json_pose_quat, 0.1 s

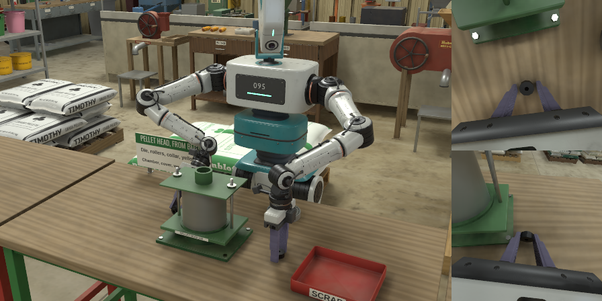R 474 -159 25, 70 -10 -71, -14 -99 0, 34. L 546 271 15, -1 0 -100, -100 -1 1, 52. Base. Camera 1768 793 879, -80 -47 -37, -50 87 -1
{"right": {"position": [0.474, -0.159, 0.025], "rotation": [0.027, 0.922, -0.063, 0.382], "gripper": 0.034}, "left": {"position": [0.546, 0.271, 0.015], "rotation": [0.002, 0.709, -0.705, -0.002], "gripper": 0.052}, "base": [0.000, 0.000, 0.000]}

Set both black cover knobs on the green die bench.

{"right": {"position": [0.473, -0.159, 0.052], "rotation": [0.028, 0.923, -0.070, 0.378], "gripper": 0.001}, "left": {"rotation": [0.002, 0.709, -0.705, -0.001]}}
